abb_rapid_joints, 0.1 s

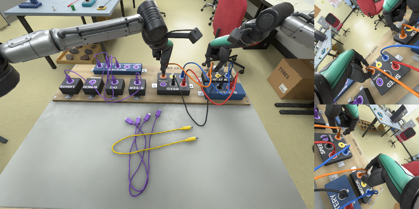R joints 83 53 -67 91 78 -63 3, 616 -211 81, 0 -1 -100, 85 53 0, 8, tips 15 30 124, 15 64 125, 7 43 74, -10 40 66, -22 39 60. L joints 100 21 -89 86 59 -68 55, 608 -28 81, 1 1 -100, -96 27 0, 9, tips 15 -30 124, 16 -64 125, 6 -44 74, -10 -40 66, -21 -39 59. Torso joints 199. Base. Head 0 40. Camera 162 0 401, 64 0 -77, 0 -100 0
T_ROB_R: MoveAbsJ [83.3,53.4,-66.7,91.3,77.5,-62.8,2.9], vmax, fine, tool0;
T_ROB_R: g_MoveTo 8.5;
T_ROB_R: Set_thumb [14.9,30.1,124.5];
T_ROB_R: Set_index [15.2,63.9,125.4];
T_ROB_R: Set_middle [6.7,43.2,74.0];
T_ROB_R: Set_ring [-9.7,40.4,65.9];
T_ROB_R: Set_little [-21.7,38.9,59.8];
T_ROB_L: MoveAbsJ [99.7,20.7,-88.7,85.9,59.3,-68.3,54.5], vmax, fine, tool0;
T_ROB_L: g_MoveTo 8.6;
T_ROB_L: Set_thumb [15.2,-29.9,124.1];
T_ROB_L: Set_index [15.6,-63.5,125.5];
T_ROB_L: Set_middle [6.4,-43.6,73.9];
T_ROB_L: Set_ring [-9.6,-40.0,65.9];
T_ROB_L: Set_little [-21.3,-39.0,59.2];
Set_torso [198.9];
Set_base [0.0,0.0,0.0];
Set_head [0.0,39.9];

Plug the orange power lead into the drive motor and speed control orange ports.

T_ROB_R: MoveAbsJ [83.3,53.4,-66.6,91.2,77.7,-62.8,2.9], vmax, fine, tool0;
T_ROB_R: g_MoveTo 7.0;
T_ROB_R: Set_thumb [14.9,32.5,124.4];
T_ROB_R: Set_index [15.1,61.2,125.4];
T_ROB_R: Set_middle [6.6,43.5,73.4];
T_ROB_R: Set_ring [-9.7,40.2,65.6];
T_ROB_R: Set_little [-21.5,38.9,60.0];
T_ROB_L: MoveAbsJ [99.7,20.8,-88.7,86.0,59.2,-68.3,54.6], vmax, fine, tool0;
T_ROB_L: g_MoveTo 7.3;
T_ROB_L: Set_thumb [15.1,-32.0,124.1];
T_ROB_L: Set_index [15.5,-61.0,125.4];
T_ROB_L: Set_middle [6.3,-43.7,73.9];
T_ROB_L: Set_ring [-9.7,-40.0,65.9];
T_ROB_L: Set_little [-20.7,-39.2,58.8];
Set_base [-0.1,-0.1,0.0];
Set_head [0.2,39.8];
